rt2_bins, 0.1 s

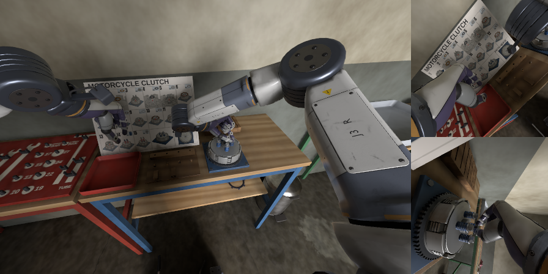R 535 -190 934, -36 -68 -64, 85 -53 8, 0, tips 13 35 124, 16 56 125, 7 45 63, -10 43 56, -22 42 51. L 498 176 1033, 0 0 -100, -97 26 0, 11, tips 15 -28 124, 15 -66 126, 7 -43 74, -10 -40 66, -22 -39 59. Base. Camera 134 -15 1306, 74 -13 -65, -18 -98 0

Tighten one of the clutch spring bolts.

0 128 128 128 128 128 128 248 128 126 128 128 130 128 128 128 128 128 128 128 128 128 128 128 128 128 128 128 128 224 128 128 128 128 128 128 128 128 128 128 128 128 128 128 128 128 128 128
